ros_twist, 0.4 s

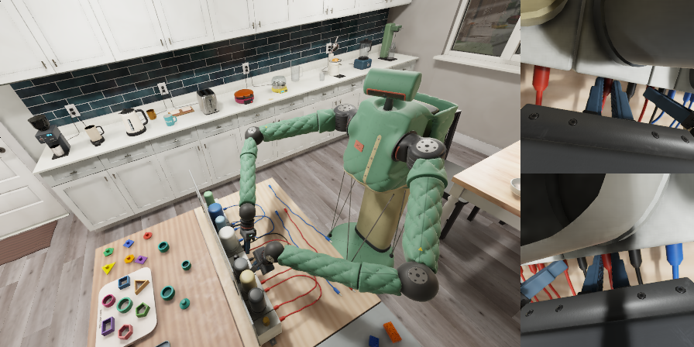R 885 -22 57, 33 38 -87, -3 -91 -41, 13. L 889 85 61, 35 -39 -85, -2 -91 41, 14. Base. Camera 1054 684 1120, -31 -72 -62, -88 47 -10

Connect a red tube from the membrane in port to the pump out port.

right_twist: {linear: {x: 0.023, y: -0.002, z: 0.003}, angular: {x: 0.00, y: 0.00, z: 0.00}}
right_gripper: {position: 0.000}
left_twist: {linear: {x: 0.021, y: -0.002, z: 0.002}, angular: {x: 0.00, y: 0.00, z: 0.00}}
left_gripper: {position: 0.000}
cmd_vel: {linear: {x: -0.001, y: 0.000}, angular: {z: 0.002}}
